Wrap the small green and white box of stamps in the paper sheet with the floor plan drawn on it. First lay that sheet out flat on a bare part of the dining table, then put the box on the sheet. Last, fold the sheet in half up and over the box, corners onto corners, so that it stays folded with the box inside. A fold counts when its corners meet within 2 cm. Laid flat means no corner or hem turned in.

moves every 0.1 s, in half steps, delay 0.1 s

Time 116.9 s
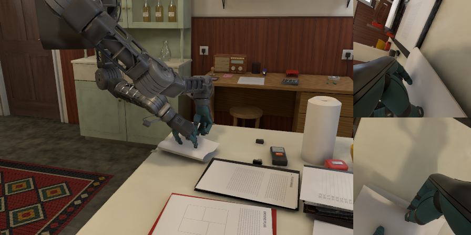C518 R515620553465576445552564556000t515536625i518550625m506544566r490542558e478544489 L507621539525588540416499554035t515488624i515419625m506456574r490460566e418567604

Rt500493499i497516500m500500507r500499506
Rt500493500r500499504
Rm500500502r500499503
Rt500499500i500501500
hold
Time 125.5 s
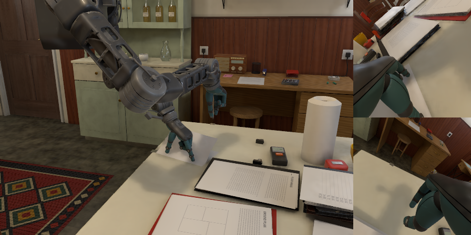C518 R532593550499600499554502584011t515528624i515565625m506544574r490540566e473545453 L498627526497600502416497554072t515512623i515394624m506456574r490460566e424566611

L500514500
L498516502
Li501501501
hold
hold
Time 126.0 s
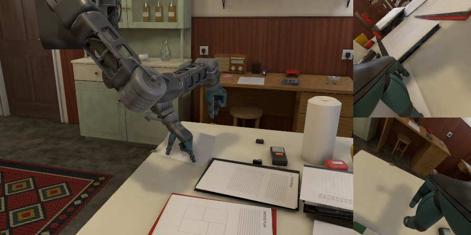C518 R532593550499600499554502584011t515528624i515565625m506544574r490540566e473545453 L499628526499600501416499555072t515512623i514393623m506456574r490460566e424566611

L495514503i502502501
hold
hold
hold
hold
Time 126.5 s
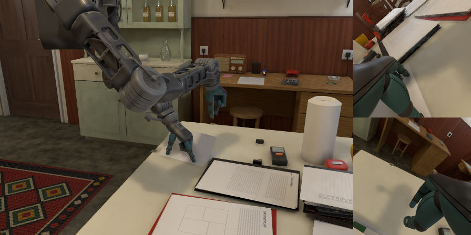C518 R532593550499600499554502584011t515528624i515565625m506544574r490540566e473545453 L499628526499600500416499554072t515513623i515394623m506456574r490460566e424566611

Li502502501
Lt500499500
L495514503505500507500
L495514503507498509500i502502501
L495516503508498511500
L495516503508500513500i502503501
L495516503508500513500t500501500
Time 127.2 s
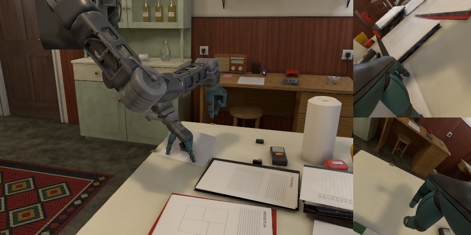C518 R532593550499600499554502584011t515528624i515565625m506544574r490540566e473545453 L499628526497600502416496554072t515512623i515394623m506456574r490460566e425566609

hold
hold
L493516505
Li502504502
hold
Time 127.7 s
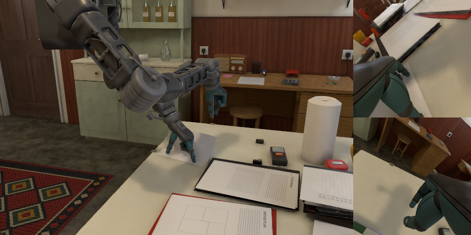C518 R532593550499600499554502584011t515528624i515565625m506544574r490540566e473545453 L499627525495600503416494554073t515513623i515393623m506456574r490460566e426566609

hold
hold
L493518505505500505500
L493518505504502503500
L491520505500502500500
L491520505498500498500
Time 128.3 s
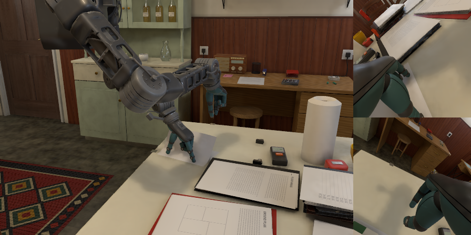C518 R533593550499600499554502584011t515528624i515565625m506544574r490540566e473545453 L499627526497600502416496554072t515513623i515395624m506456574r490460566e425566610

L491518505498500498500
L493514503
hold
hold
Lt500498501
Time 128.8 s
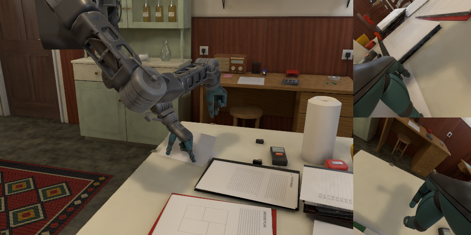C518 R533593550499600499554502584011t515528624i515565625m506544574r490540566e473545453 L499628526500600500416500554073t515513623i516395624m506456574r490460566e423566611

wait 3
L493512503
L493508503t501498501
L493506503
L493502503t501498501i501503501
L495500503
L496498501t500501500i500502501
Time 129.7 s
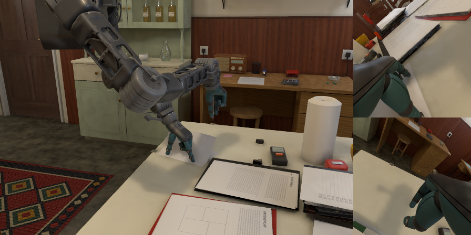C518 R532593550499600499554502584011t515528624i515565625m506544574r490540566e473545453 L498627526500600501416499554069t516511624i516397625m506456574r490460566e423566611

L498496502
L498494500i499498499
L500492500500500500500i499498499
L502492500t499500500i499498499
L500492500
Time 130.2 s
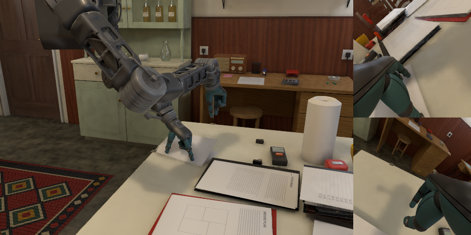C518 R532593550499600499554502584011t515528624i515565625m506544574r490540566e473545453 L498626526499600501416499554071t516512623i516396624m506456574r490460566e423566611

L500492500i500499500
L500494500i500499500
L500496500
hold
hold
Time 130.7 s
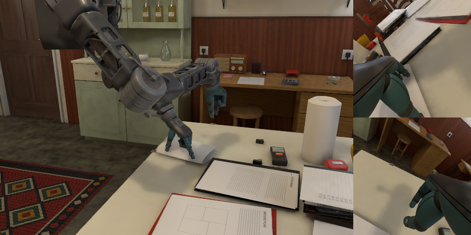C518 R532593550499600499554502584011t515528624i515565625m506544574r490540566e473545453 L498624526499600501416499554072t515512623i515394624m506456574r490460566e423566611

hold
L500498500
hold
L500496500
L500492500
L500492500
L500492500
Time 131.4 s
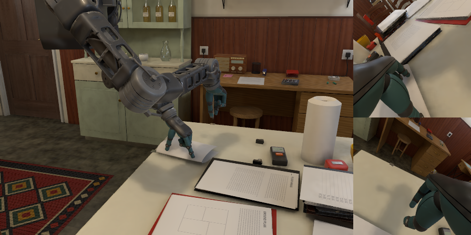C518 R532593550499600499554502584011t515528624i515565625m506544574r490540566e473545453 L498623526499600501416499554072t515512623i515394624m506456574r490460566e423566611

L500492500
L500492500
L500492500
L500492500
L500492500
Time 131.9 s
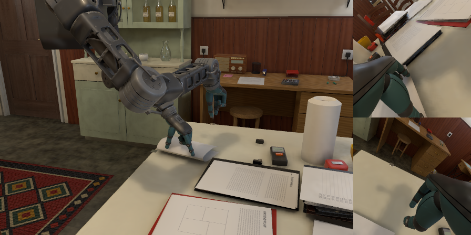C518 R532593550499600499554502584011t515528624i515565625m506544574r490540566e473545453 L498621526499600501416499554072t515512623i515394624m506456574r490460566e423566612

L500492500
L500492500
L500494500
L500494500
hold
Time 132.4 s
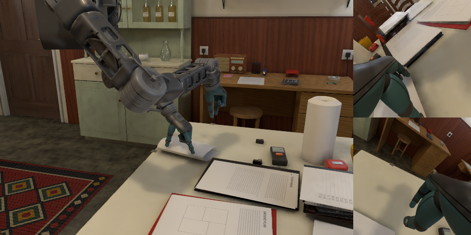C518 R532593550499600499554502584011t515528624i515565625m506544574r490540566e473545453 L498619526499600501416499554072t515512623i515394624m506456574r490460566e423566612

L500498500
hold
hold
L500496502498500498500
L501494504495500495500
L503494509495500493500
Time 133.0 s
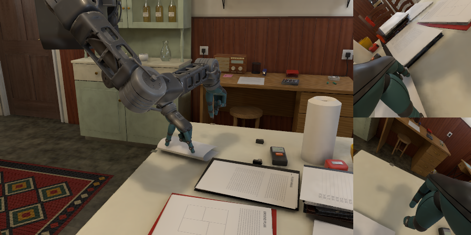C518 R532593550499600499554502584011t515528624i515565625m506544574r490540566e473545453 L498618526500600500416500554072t515512623i515394624m506456574r490460566e422566613

L502496510497500495500
L503504509498500498500
L501512506
L500518502
L498518498
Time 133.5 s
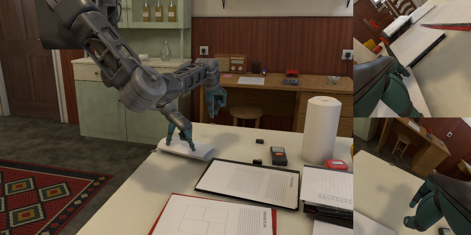C518 R532593550499600499554502584011t515528624i515565625m506544574r490540566e473545453 L499619528503600498416504554072t515512623i515394624m506456574r490460566e421566615

L497518495
L495516493
L497518495
L499516496
L498516498
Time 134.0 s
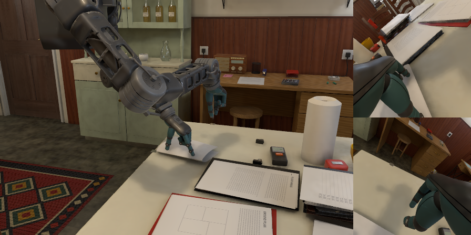C518 R532593550499600499554502584011t515528624i515565625m506544574r490540566e473545453 L498623527503600498416504554072t515512623i515394624m506456574r490460566e421566613

L496516497
L496514497
L498508498
L500504500
Lt501500500
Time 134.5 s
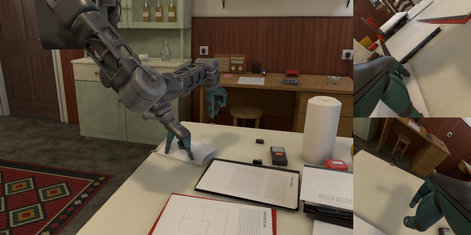C518 R532593550499600499554502584011t515528624i515565625m506544574r490540566e473545453 L498626527503600498416504554072t514512623i515394624m506456574r490460566e420566613

L500502500
hold
hold
L500502500
hold
L500506500
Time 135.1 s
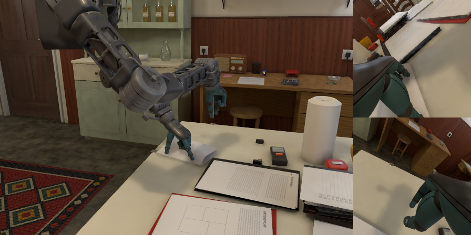C518 R532593550499600499554502584011t515528624i515565625m506544574r490540566e473545453 L498627527503600498416504554072t515513623i515394624m506456574r490460566e421566613

L500510500
L500510500
L500510500
L498512502t501498501
L498512502t501496501
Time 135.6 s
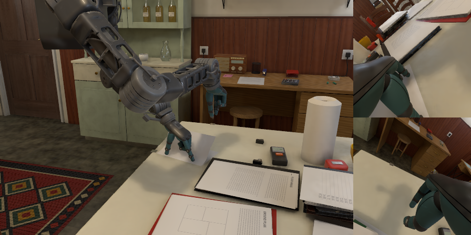C518 R533593550499600499554502584011t515528624i515565625m506544574r490540566e473545453 L498628526503600498416503554075t514515622i515394624m506456574r490460566e421566612

L495514503
L495514503t502495502
L495516505t502495502
Lt502494503
hold
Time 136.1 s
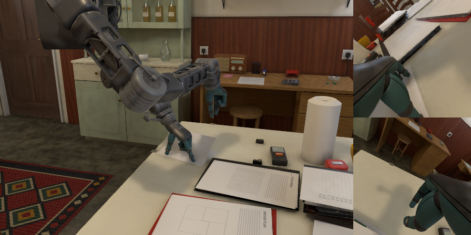C518 R533593550499600499554502584011t515528624i515565625m506544574r490540566e473545453 L499628526502600498416502554075t515516622i515394624m506456574r490460566e422566611

Lt502492503
Lt502491503
hold
Lt503490503
L495516503
R498504502t500505500i500495500 Lt503490503
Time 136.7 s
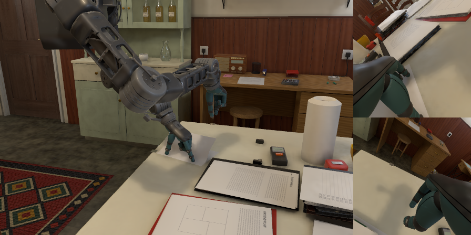C518 R533593550499600499554502584011t515528624i515565625m506544574r490540566e473545453 L498628526501600499416502554075t515515622i515394624m506456574r490460566e422566611

R492516511495500503500 Lt503489504
R484532524489502508500t500505500i500495500 Lt503488504
R478548541480502513500t500504500i501495500
R470562550473500516500t500504500i501495500e524500580 Lt504487504
R468566540473500516500t500504500i501495500
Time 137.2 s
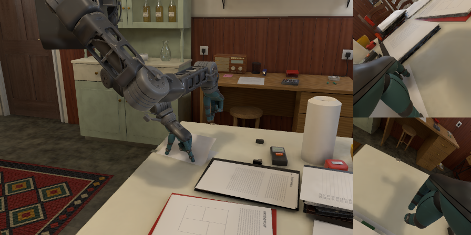C518 R528603557490598485553518583000t515535624i516557626m506543574r490540566e476546466 L498628526501600499416502554074t514514622i515394624m506456574r490460566e422566611

R470562522476500515500t500504500i500495500 Lt504487504
R469562507478500515500t500504500i500495500 Lt503487504
R471558502480500513500t500504500 Lt504486504
R476552496484500510500t500505500
R482544495491500505500t500505498i501494498m500500499r500500499 Lt504486504
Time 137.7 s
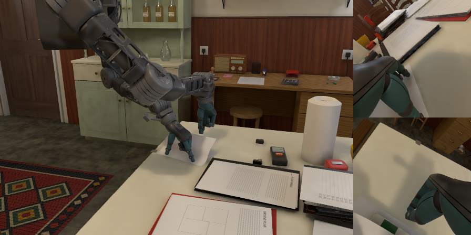C518 R520618559478592467550540577000t515540625i516553626m506543574r490540566e477547479 L498628526501600499416501554073t515514622i515394624m506456574r490460566e422566611

R485538492496500501500t501508497i502490497m500500497r500500497 Lt504486504
R487532490t500505498i501494498 Lt504485504
R492522487m500500497r500500497
R492512487m500500497r500500497 Li500501500
R490504486t500504498m500500497r500501498 Lt504485504
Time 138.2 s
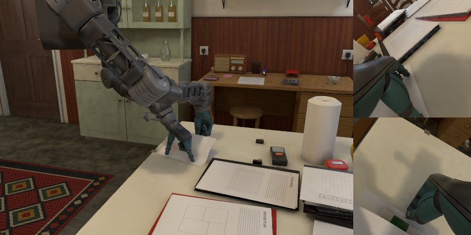C518 R517625557478591465549542576000t515541624i517552626m506544570r490540562e474549479 L498628526501600499416501555073t515514623i515394624m506456574r490460566e422566611

R490502486 Lt504484504
R492502485r500501499
R492500487i501496499
R494500489 Lt505483504
R495500491t500504499
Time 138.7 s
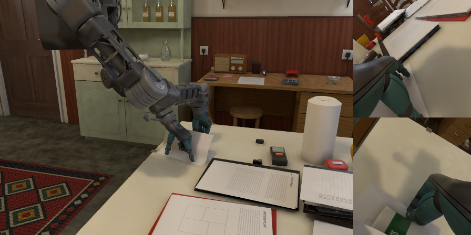C518 R515626554478591465549541576000t515540624i517552626m506544568r490542560e473550475 L498628526501600499416501555073t515513623i515395623m506456574r490460566e422566611

R497500495
Rt500503499
hold
hold
hold
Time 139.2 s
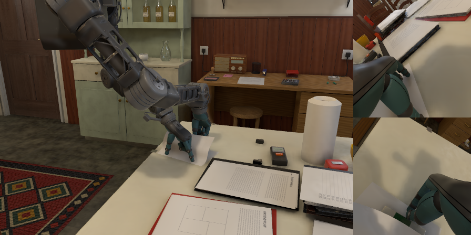C518 R515626553478591465549541576000t515541624i517552626m506544568r490542560e473550474 L498628526501600499416501555072t515513623i515395624m506456574r490460566e422566611

Lt505483504
Rt500502499i501496499
hold
Ri501497499
hold
Lt505482504
Ri500498499
hold
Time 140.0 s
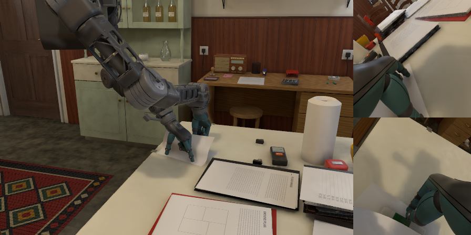C518 R515626553478591465550541576000t515540624i518550625m506544568r490542560e473550474 L498628526501600499416501555072t515513623i515395624m506456574r490460566e422566611

Lt504483504
Rt500502499 Lt504484504r501500500
hold
Ri500500499 Lt504485504
Lt504486504
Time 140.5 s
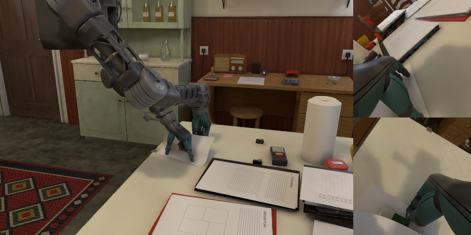C518 R515625554478591465550541576000t515539623i518550625m506544568r490542560e473550474 L498628526501600499416501555072t515512623i515395624m506456574r491460566e422566611

Rt500502499 Li500499500
hold
Lr499500500
Ri501501500 Li500501500
Rt500502499
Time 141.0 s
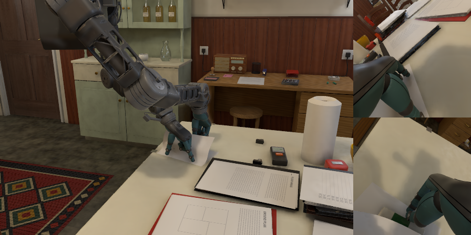C518 R515625553478591465550541576000t515539623i518550625m506544568r490542560e473550474 L498628526501600499416502555072t515512623i515394624m506456574r490460566e422566611

Ri500501500 Lr500500501
hold
hold
hold
hold
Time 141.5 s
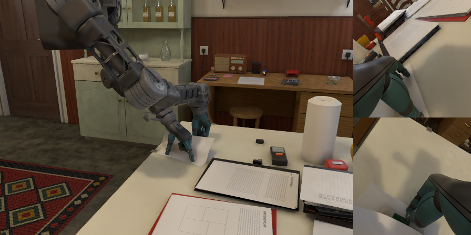C518 R515626553478591465549541576000t515538623i518550625m506544568r490542560e473550474 L498628526501600499416501555072t515512623i515395623m506456574r490460567e422566611

hold
Rt499502499
hold
Lr500500499
Ri500502500
Rt500501499
hold
Lt503487503
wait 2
Rt500502500
hold
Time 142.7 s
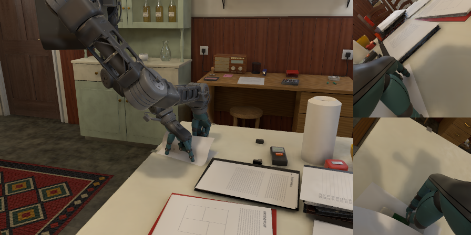C518 R515625553478591465550541576000t515538623i518549625m506544568r490542560e473550474 L498628526501600499416502555073t515514622i515395623m506456574r490460566e422566611

hold
Lt504485504r501499500
hold
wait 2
Lr500501500
Lt504485504
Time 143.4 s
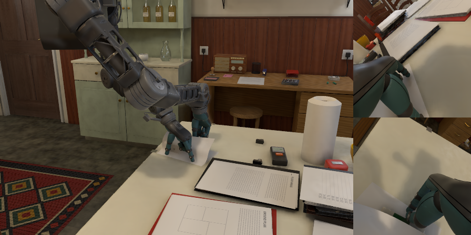C518 R515625553478591465549541576000t515538623i518549625m506544568r490542560e473550474 L498628526501600499416501555072t515513623i515395623m506456574r491459566e422566611

Lr499501500
hold
Lt503484504
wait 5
Lt503484504
hold
hold
Ri500501500
Lt503483504r501500500
hold
hold
Ri500502500
Ri500502500
hold
hold
Ri500502500 Lr499500500
Ri500502500
Ri500502500
